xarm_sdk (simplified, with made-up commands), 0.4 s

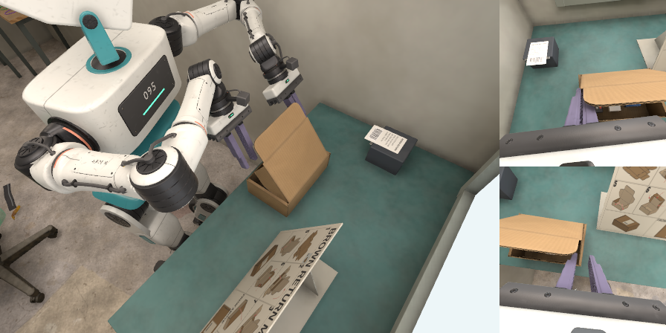R 377 18 188, 39 -13 -91, -33 -95 0, 26. L 492 219 160, 59 -20 -78, -28 -96 3, 2. Base. Camera 590 -420 826, -25 53 -81, 94 34 -7
right.set_servo_cartesian([377.3, 17.7, 188.2, -179.8, -24.1, -19.1])
right.set_gripper_position(173)
left.set_servo_cartesian([491.8, 219.1, 160.0, 177.7, -38.3, -14.9])
left.set_gripper_position(13)
base.move(0.0, 0.0, 0.0)

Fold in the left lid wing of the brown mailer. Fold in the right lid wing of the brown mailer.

right.set_servo_cartesian([401.5, -33.0, 190.2, -172.0, -13.7, -21.0])
right.set_gripper_position(0)
left.set_servo_cartesian([491.5, 219.2, 159.0, 177.8, -38.0, -14.8])
left.set_gripper_position(3)
